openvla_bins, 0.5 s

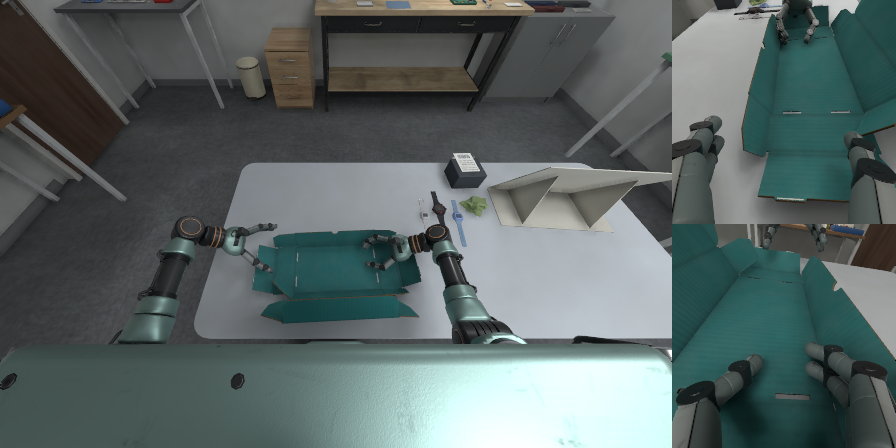R 113 107 787, -87 26 41, -9 -91 40, 44, tips 0 -31 145, 12 30 147, -12 31 147. L -218 77 741, 76 24 60, 6 90 -43, 126, tips 0 74 146, 12 -74 147, -12 -73 147. Base. Head 0 57. Camera 741, 0 -54 -84

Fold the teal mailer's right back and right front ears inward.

128 128 128 128 128 128 104 128 127 128 128 128 128 128 128 128 131 149 136 91 146 160 255 128 128 128 128 128 128 128 128 128 128 128 128 128 128
